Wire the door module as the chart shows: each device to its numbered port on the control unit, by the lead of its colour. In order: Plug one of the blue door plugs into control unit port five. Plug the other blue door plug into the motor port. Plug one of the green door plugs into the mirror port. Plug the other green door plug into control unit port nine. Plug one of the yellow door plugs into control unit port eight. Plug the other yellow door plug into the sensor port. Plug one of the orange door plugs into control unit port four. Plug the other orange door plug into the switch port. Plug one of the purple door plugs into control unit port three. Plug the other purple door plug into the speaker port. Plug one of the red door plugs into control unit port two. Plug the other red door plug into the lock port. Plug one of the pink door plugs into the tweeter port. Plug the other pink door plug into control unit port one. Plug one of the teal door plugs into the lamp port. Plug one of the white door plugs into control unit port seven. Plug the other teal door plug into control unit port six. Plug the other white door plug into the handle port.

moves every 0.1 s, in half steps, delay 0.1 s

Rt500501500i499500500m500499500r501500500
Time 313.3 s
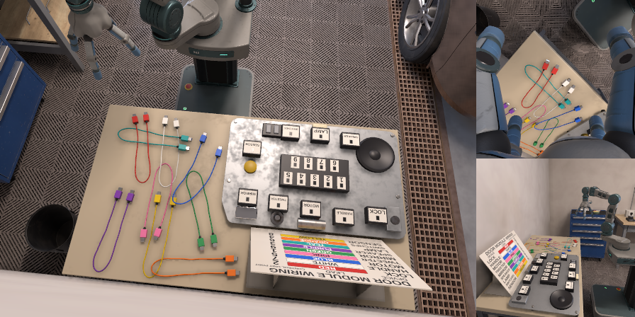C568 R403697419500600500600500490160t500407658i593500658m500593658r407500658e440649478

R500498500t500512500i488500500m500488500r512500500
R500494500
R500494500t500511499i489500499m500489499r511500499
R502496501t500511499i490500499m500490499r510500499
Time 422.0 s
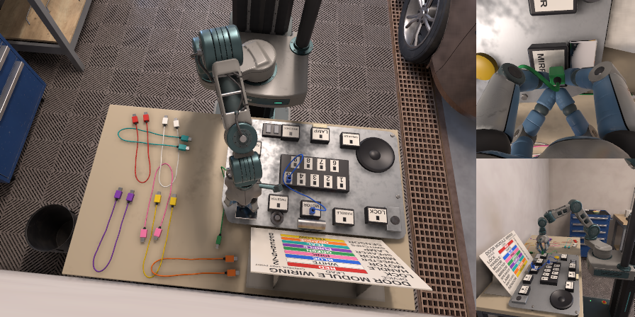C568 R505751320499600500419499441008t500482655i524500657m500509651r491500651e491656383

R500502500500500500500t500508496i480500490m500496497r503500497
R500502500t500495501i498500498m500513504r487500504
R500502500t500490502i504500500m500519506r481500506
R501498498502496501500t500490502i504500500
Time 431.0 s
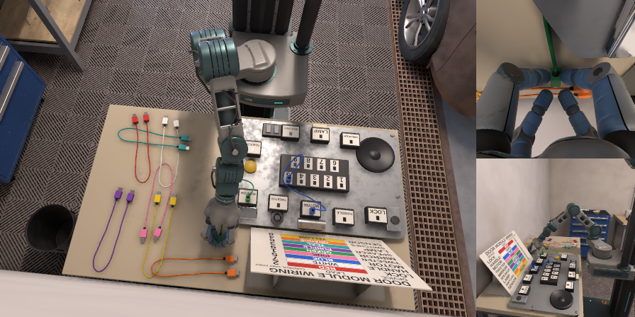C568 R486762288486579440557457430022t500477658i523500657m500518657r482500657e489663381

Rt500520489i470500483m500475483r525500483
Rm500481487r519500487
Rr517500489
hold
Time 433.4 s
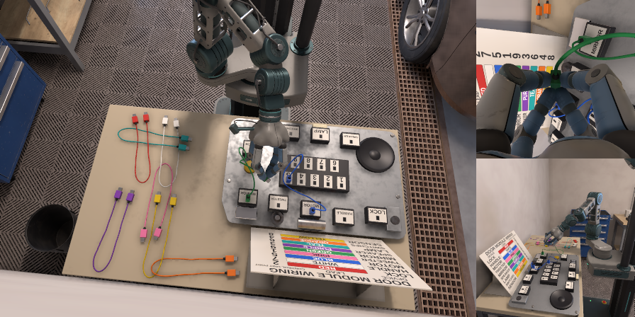C568 R525723333499571430554559560009t500481656i518500656m500510653r490500652e485642423

R554506559507442546500
R551506560507442546500
R551508560509442547500
R552512558513444545500
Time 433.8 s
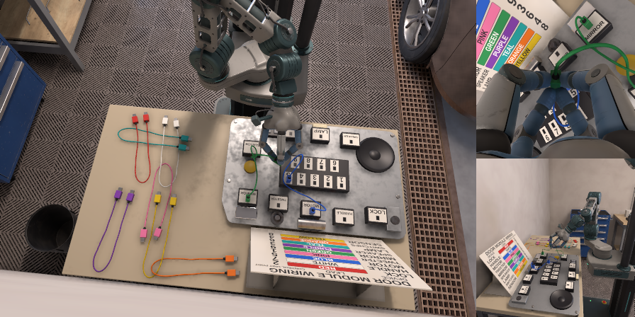C568 R536725345503575434503566575009t500481656i518500656m500510653r490500652e484642421

R552520558516444543500e513500460
R554526559519444542500e522500454
R550538554520450541500e542500454
R545550548517460539500e563500461
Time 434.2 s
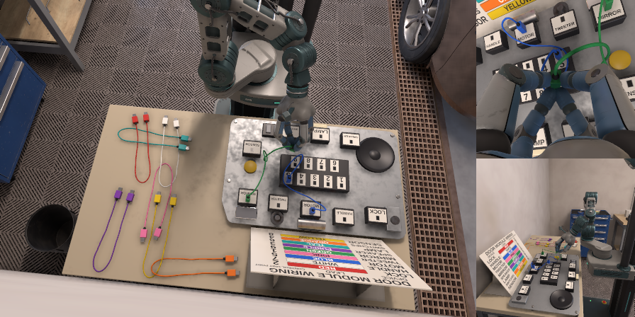C568 R546729356504583444459552575009t500481656i518500656m500510653r490500652e487642415

R532552534513472531500
R517544517507484522500
R504528508502492511500
R501512503
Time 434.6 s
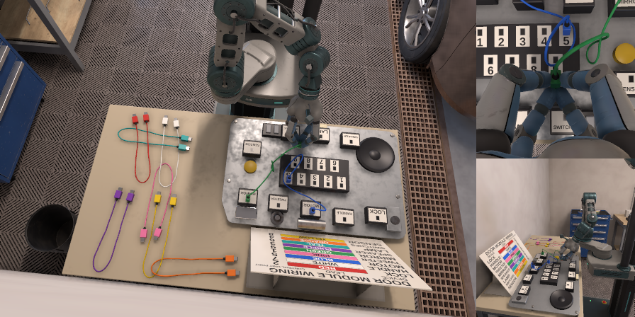C568 R551739363496587450437536569009t500481656i518500656m500510653r490500652e499642409

hold
hold
R499500487497500501500t500515492i476499486m500484490r515500491
R498500472494500501500t500514493i478499487m500486491r513500492
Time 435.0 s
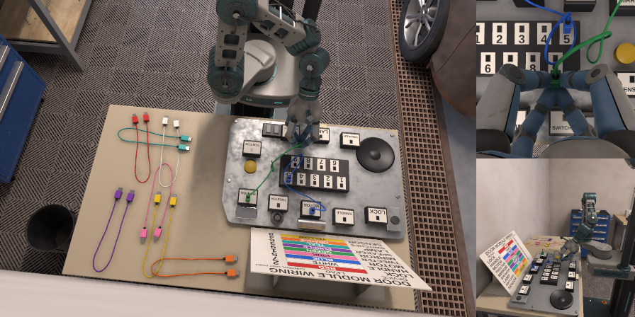C568 R551740363496587450436536568009t500481656i518500656m500510653r490500652e501642409

R497502459493500500500t500513494i479499489m500488492r512500493
R496506456493498500500t500512494i480499489m500489493r511500494
R497516462491498499500i481499489r510500494
R498524472490498500500i481500490
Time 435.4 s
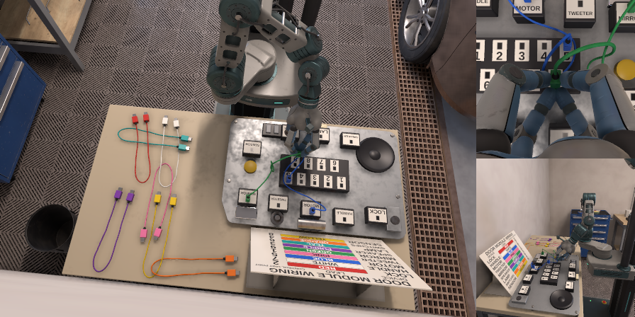C568 R551741354495584446436539566010t500481656i519500656m500510653r490500653e503642408

R499526484493498500500m500490494r509500495
R499526494496498499500
R498524499496500499500t500512494i482500491
R499522502
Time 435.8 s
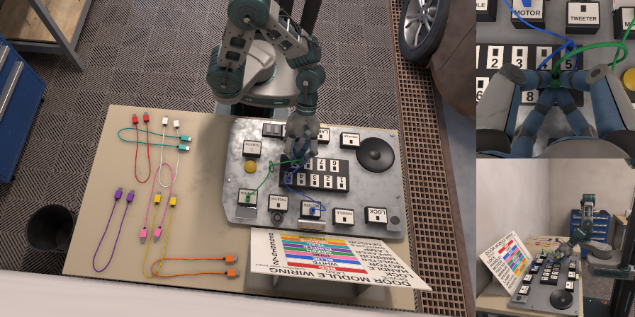C568 R550747351496581442435542563010t500481656i519500656m500510653r490500653e509644407

R501518503
R500514500
R500510500
R500512500
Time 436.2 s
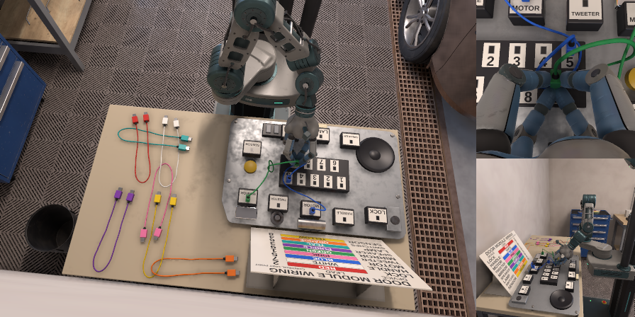C568 R551750351496581441435543563010t500481656i519500656m500510653r490500653e512644407

hold
R498510499503500499500
R499506502512500501500
R498502503522500500500
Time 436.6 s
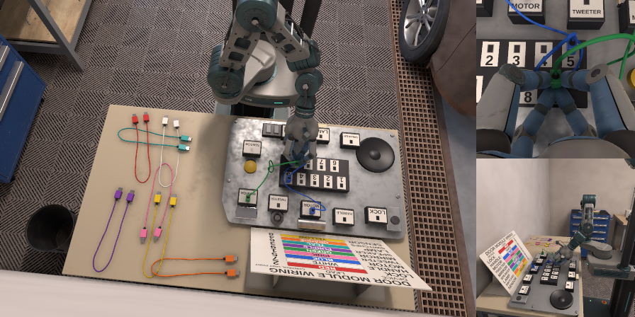C568 R550751351496582443435541564009t500482656i519500657m500510653r490500653e512644406

R499500502528500498500
R498500503533500498500
R501498503536498498500
R502498501537498499500
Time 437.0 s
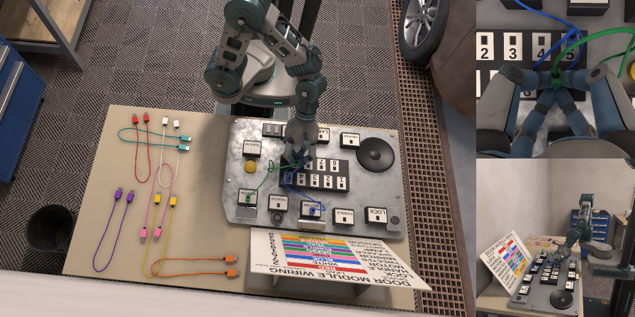C568 R550750352497592462436528571008t500482656i520500657m500510653r490500653e506643404

R500496500536500498500
R499498497531500497500e500494476
R500500500516500499500
R502504504500500500500
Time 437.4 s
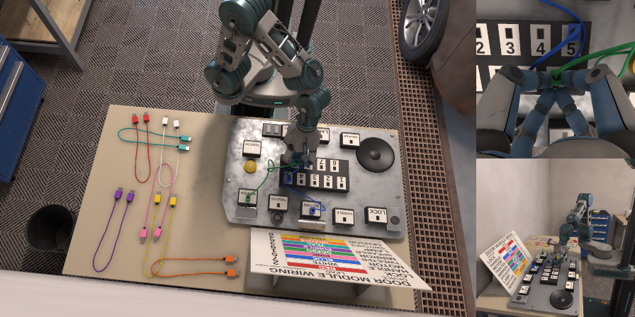C568 R551750352499598480436515575008t500482656i520500657m500510653r490500653e506643400

R500504507494498501500
hold
hold
hold
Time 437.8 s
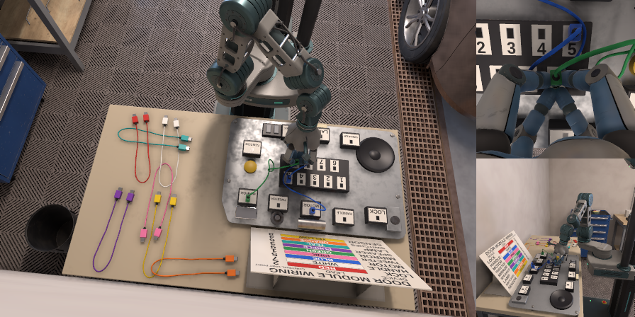C568 R551750352499597477436517575008t500482656i520500657m500510653r490500653e506643401

hold
R501500503497500501500
R501496503494500501500
R501488503494500501500
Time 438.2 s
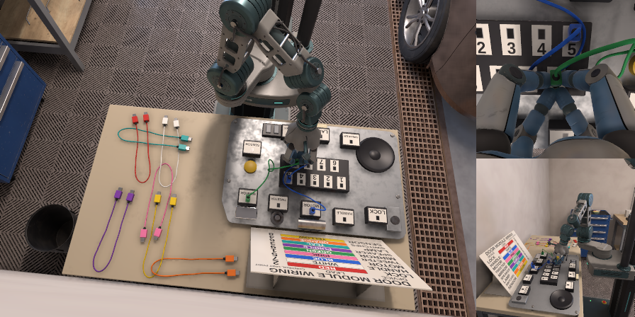C568 R551749352498597475436518574008t500482656i520500657m500510653r490500653e506643401

R500480500
R500470500
R500464500
R499468504
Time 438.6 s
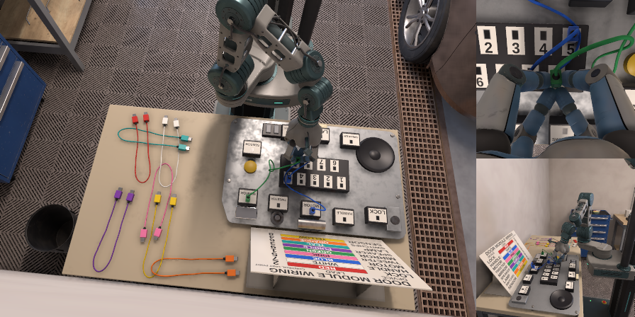C568 R551744353498596473435519574008t500482656i520500657m500510653r490500653e502642404

R502476511
R502486521
R503494527
R502500518
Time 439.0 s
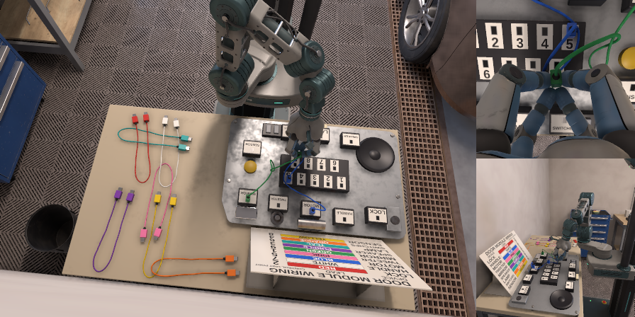C568 R551740356498596473436519574008t500482656i520500657m500510653r490500653e500642405

hold
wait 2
R499500502
R500500500
R500500493493502503500
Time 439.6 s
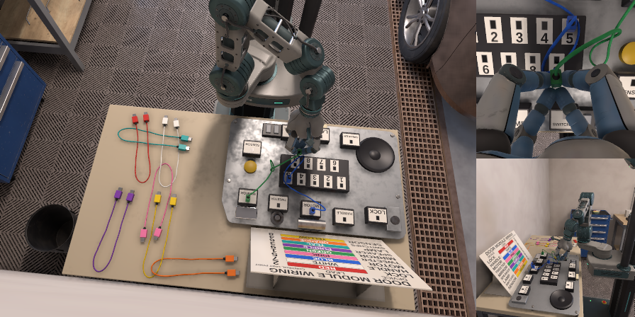C568 R551740357498596474435519574008t500482656i520500657m500510653r490500653e499642405

R499502484485504504500
R499508480477506506500
R499512477474508506500
R499520484471508507500
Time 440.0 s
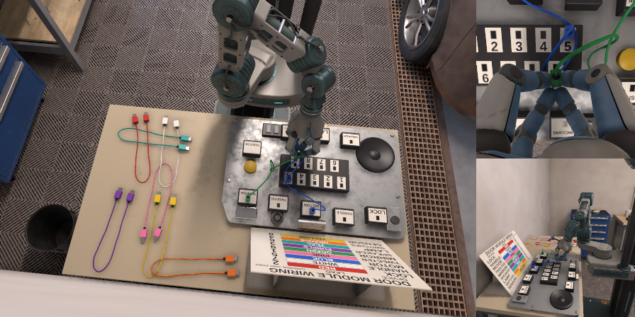C568 R551741354495593465437524574008t500482656i520500657m500510653r490500653e502642404

R500526493471506507500
R501528498474506506500
R500528500478504504500e556512507
R500524500486502503500e540514508
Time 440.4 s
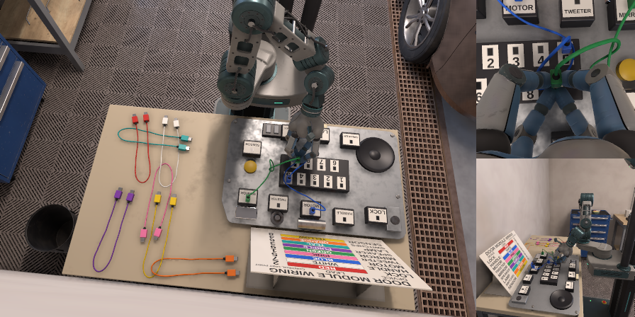C568 R551746352488584448439536571008t500482656i520500657m500510653r490500653e512642403

R499520502e523510506
R500516500e512508504
R500514500e509506504
R499510502
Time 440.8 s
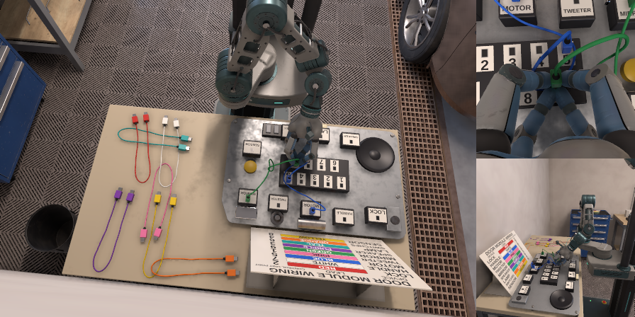C568 R551750352487581443440539569008t500482656i520500657m500510653r490500653e519645404

R502510501
R500512500
R500512500503500499500
R499510502513500499500
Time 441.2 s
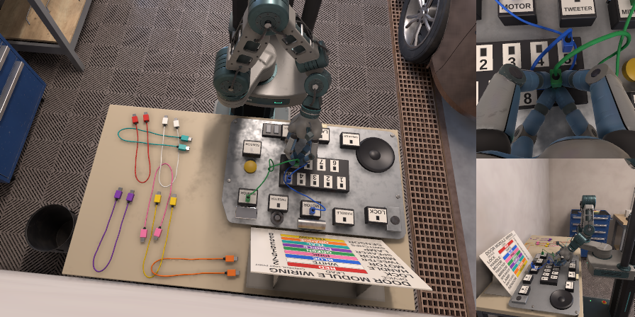C568 R551751352487581442440540569008t500482656i520500657m500510653r490500653e519645405

R499506502521500498500
R497502501528502495500
R497500501532502493500
R498500499535502492500
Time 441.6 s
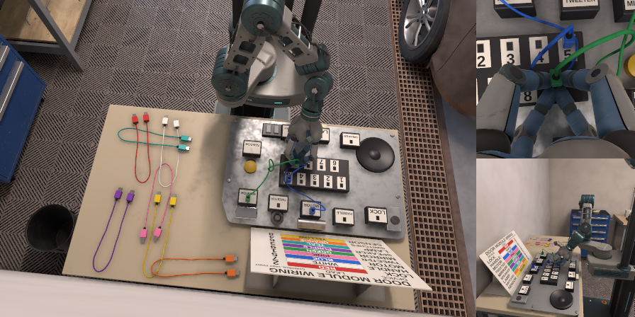C568 R551751352488587452441533574008t500483655i520500657m500510653r490500653e515644403

R498500499536500493500
R498500499539500493500
R498500496536500493500
hold
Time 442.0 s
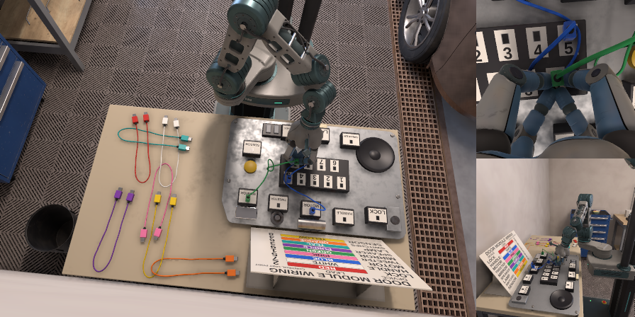C568 R551751353493597477443515581007t500484655i520500657m500510653r490500653e509644399

R498502499503500499500
hold
hold
hold
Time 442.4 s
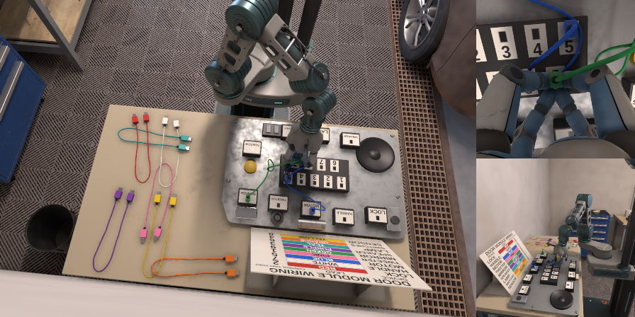C568 R551751352494598481443512581007t500483655i519500657m500510653r490500653e509644399

hold
hold
R499500502
R499496502
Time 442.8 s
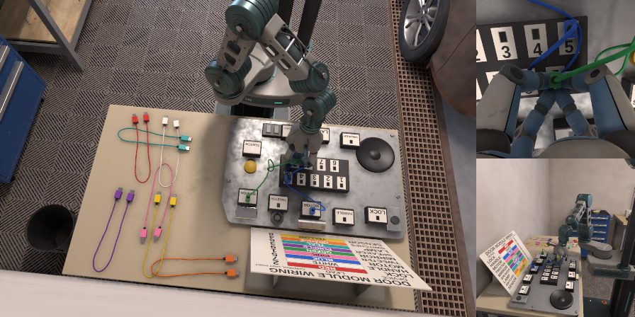C568 R551751352494598481443512581007t500483655i518500656m500510653r490500653e509644399

R500488500
R500480500
R498470499
R500464500
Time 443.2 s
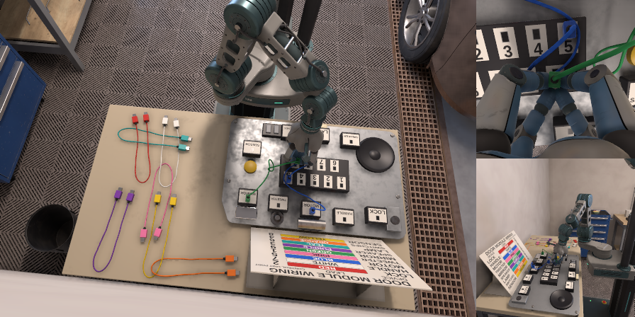C568 R551748352494598481443512581007t500483655i517500656m500510653r490500653e508643400

R501466506
R501474513
R502486521
R503496527
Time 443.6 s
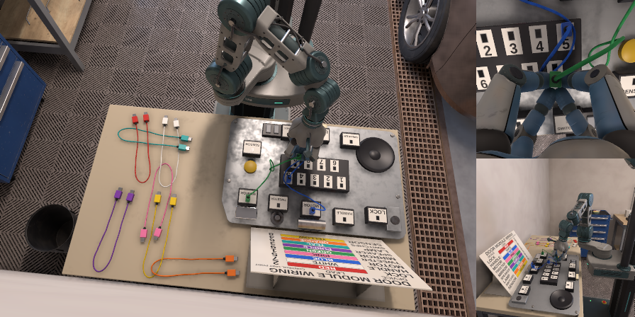C568 R551742354494598481443512581008t500483655i518500657m500510653r490500653e504642402

R502500518
R500500507
hold
hold
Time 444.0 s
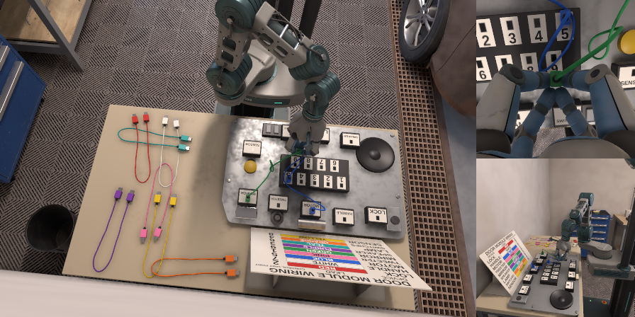C568 R551741357494598481443512581008t500482656i519500657m500510653r490500653e503642403

hold
hold
R511502498496500499500
R523504494488498499500
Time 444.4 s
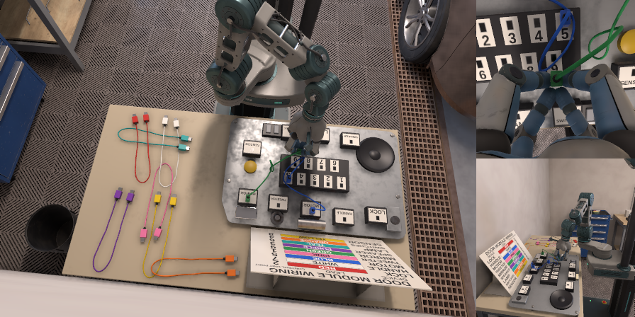C568 R552741357494598480443513581008t500482656i520500657m500510653r490500653e504642403

R531504490486496500500
R534506489484496499500
R537508489482496497500
R536510491482496497500
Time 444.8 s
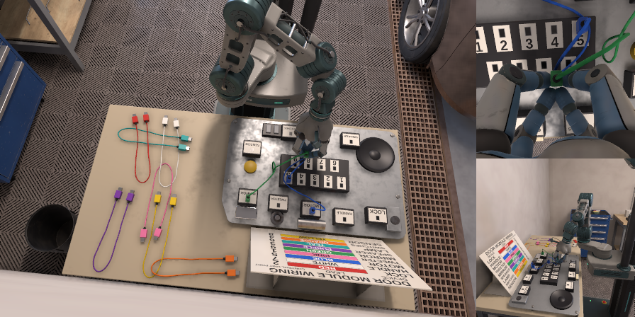C568 R559742355496595469441523578008t500482656i520500657m500510653r490500653e509642402

R528518490484496499500
R518528491486496500500
R506534492
R495532494
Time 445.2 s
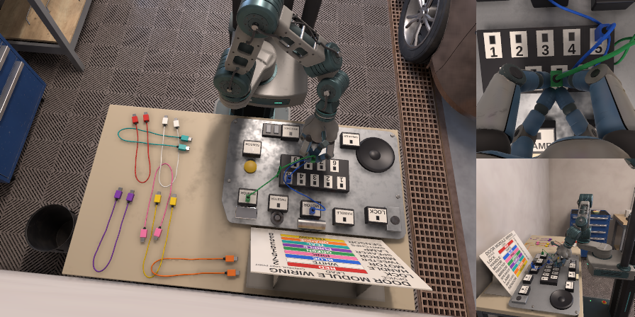C568 R564748352497592460439530574008t500482656i520500657m500510653r490500653e516644401

R478524497498500499500
R466512501
R461504504
R459500503
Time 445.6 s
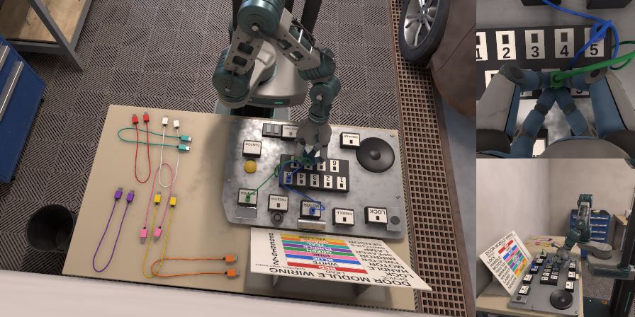C568 R558751352497591460440531574008t500482656i520500657m500510653r490500653e515644401

R461500504
R461500504
R459500503
R461500504e466502518
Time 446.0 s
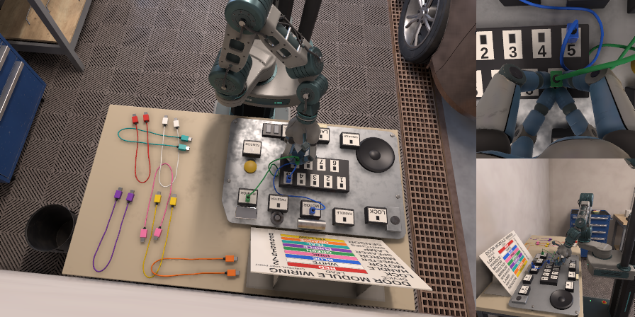C568 R550751353497591460440531573008t500482656i520500657m500510653r490500653e508643403

R465500505e470502518
R472498505
R493498503
R515496506
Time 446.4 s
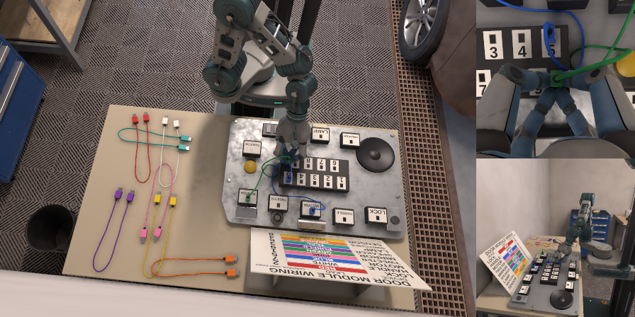C568 R544751354497591460440531574008t500482656i520500657m500510653r490500653e502643406

R530494509
R536494511
R529494510
R519494508
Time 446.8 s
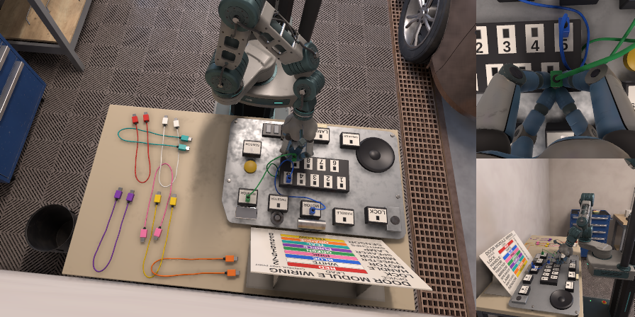C568 R550750356497592460439530574008t500482656i520500657m500510653r490500653e504643406

R508496506
R503500502
hold
hold
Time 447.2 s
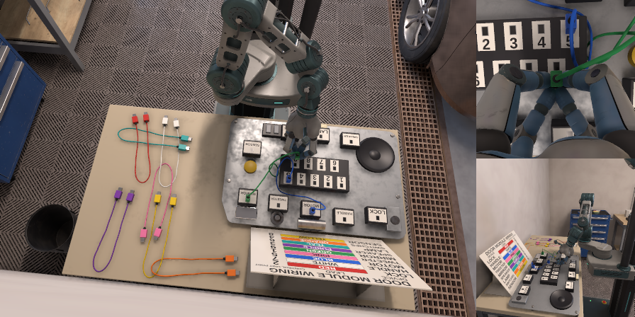C568 R551749357497591460440531574008t500482656i520500657m500510653r490500653e505643405

hold
R497500493499500504500
R497500486499502509500
R499500480499502509500
R499502480499502509500
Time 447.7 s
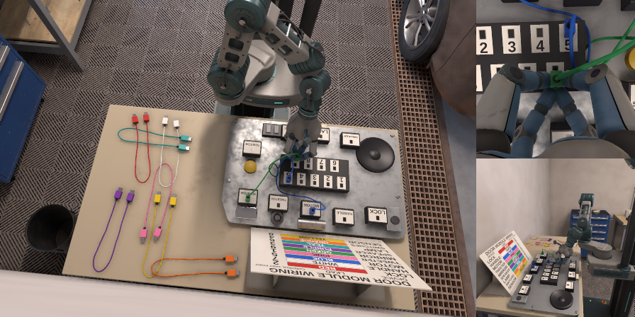C568 R551749354493591459439528574008t500482656i520500657m500510653r490500653e508643404

R497506486
R498510492
R499512497
R498512499
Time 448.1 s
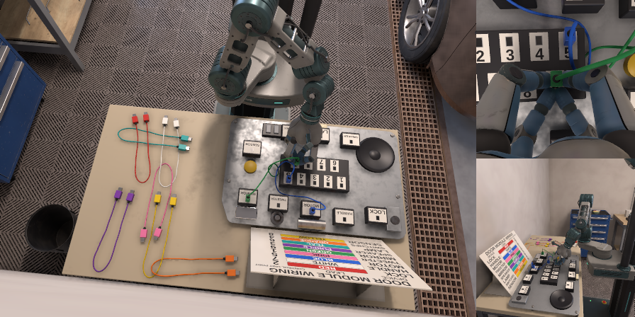C568 R551751352490591459438527574008t500482656i520500657m500510653r490500653e511644403

R501510498
R500508500
R499506502
R500506500
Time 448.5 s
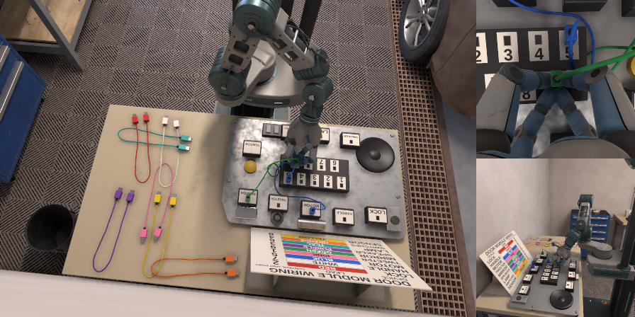C568 R551752352490591459439527574008t500482656i520500657m500510653r490500653e513644402

hold
hold
hold
R499502502508500498500
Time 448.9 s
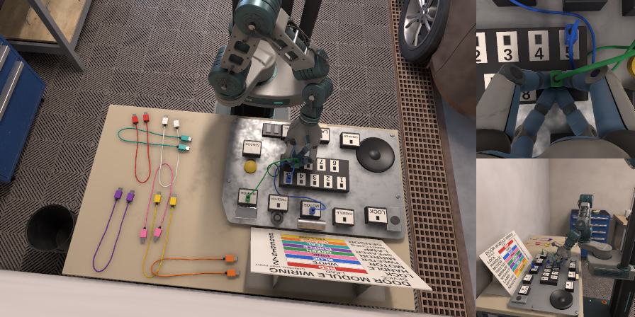C568 R551753352490591459439527574008t500482656i520500657m500510653r490500653e513644402

R500502500514500497500
R498500499519500496500
R498500499524500497500
R498500499527500497500
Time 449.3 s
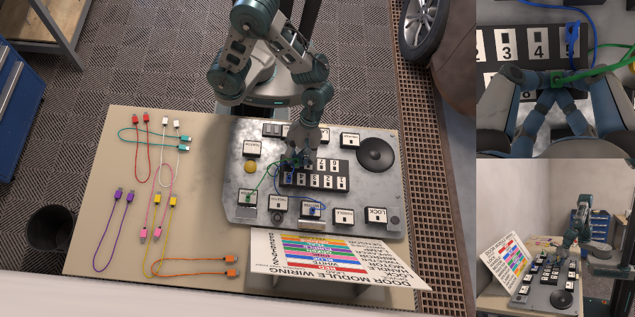C568 R551752352492595470439519577008t500482656i520500657m500510653r490500653e511644401

R500500500525500495500
R500502500514500497500
R501502503503500499500
hold
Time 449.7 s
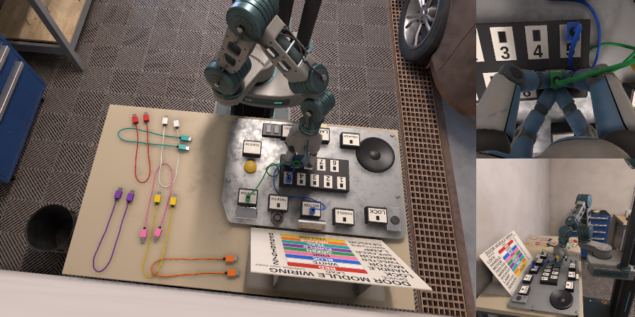C568 R551752352494598479440513579008t500482656i520500657m500510653r490500653e510644399

R499502504
hold
hold
R500506507486500503500t500516491i472500483m500483488r517500489
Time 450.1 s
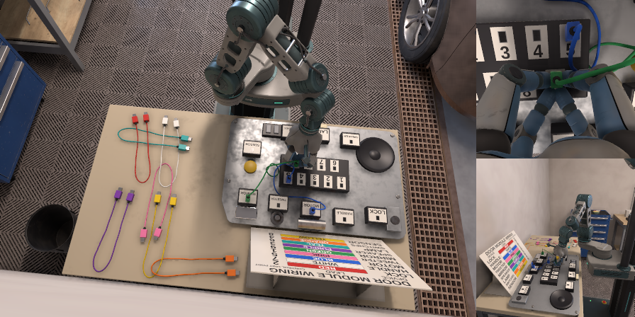C568 R551752352494598479440513579008t500482656i520500657m500510653r490500653e510644399

R500508510472500505500t500519489i468500479m500479485r521500485
R502506508478500504500t500520489i467500479m500478485r521500485
Ri467500478m500478484r522500485
R501506503t500520489i466500478
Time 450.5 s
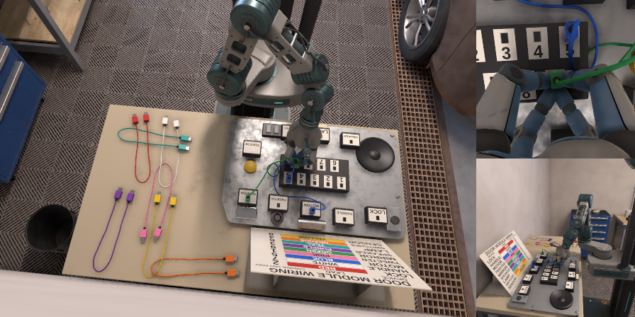C568 R551753352492594466440523577007t500483655i520500657m500509652r491500652e511644401

R499508504
R501510503i467500478
R501512503r521500485
R499514502
R499518502
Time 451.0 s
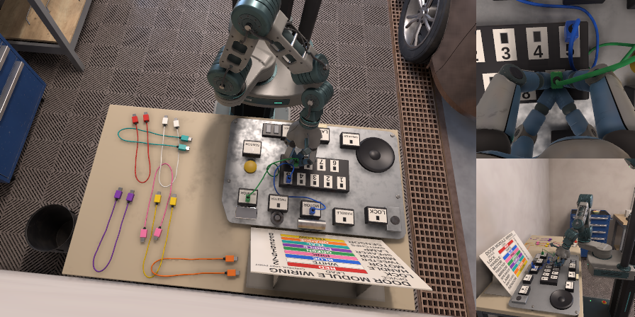C568 R551754352492593465440523577006t500483655i519500657m500508652r491500652e512644401

hold
R499520502
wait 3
R501520503
Ri466500477m500478484r522500484
hold
hold
R499510502502500501500t500518490i469500480m500481487r519500487
R500502500500500500500t500508496i482500490m500494496r506500496
R500500500t500497501i499500499m500510504r490500504
